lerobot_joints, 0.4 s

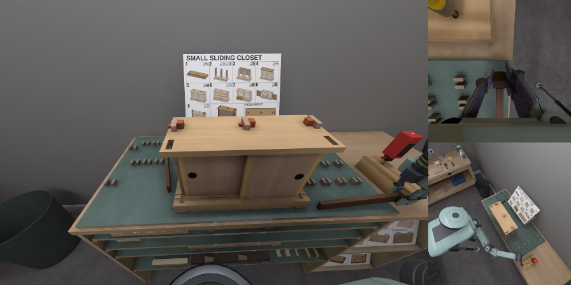R joints 93 92 -69 54 -109 102 49, 481 -649 75, 0 -16 -99, -100 2 0, 23. Torso joints 618. Base. Camera 243 -5 511, 80 -4 -60, -6 -100 0
{"j1.pos": 92.8, "j2.pos": 92.0, "j3.pos": -68.8, "j4.pos": 54.0, "j5.pos": -108.5, "j6.pos": 102.3, "j7.pos": 48.9, "grip.pos": 19, "t1.pos": 617.8, "forward.pos": 0.0, "left.pos": 0.0, "turn_left.pos": 0.0}

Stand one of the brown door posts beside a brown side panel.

{"j1.pos": 101.9, "j2.pos": 95.3, "j3.pos": -67.9, "j4.pos": 79.9, "j5.pos": -114.0, "j6.pos": 101.6, "j7.pos": 62.7, "grip.pos": 0, "t1.pos": 617.4, "forward.pos": 0.1, "left.pos": 0.0, "turn_left.pos": 0.0}
